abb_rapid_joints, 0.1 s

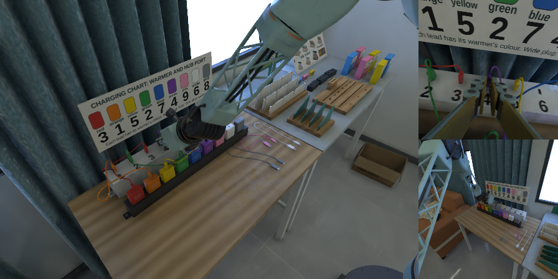R joints -27 50 98 -123 24 144, 1007 369 122, 75 0 -66, 0 -100 0, 7. Torso joints 90. Camera 370 715 744, 55 -51 -66, -69 -72 -2
MoveAbsJ [-27.1,50.1,98.2,-122.6,24.3,143.9], vmax, fine, tool0;
g_MoveTo 7.4;
Set_torso [89.9];

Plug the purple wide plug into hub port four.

MoveAbsJ [-26.9,50.8,97.9,-123.1,23.7,144.4], vmax, fine, tool0;
g_MoveTo 0.0;
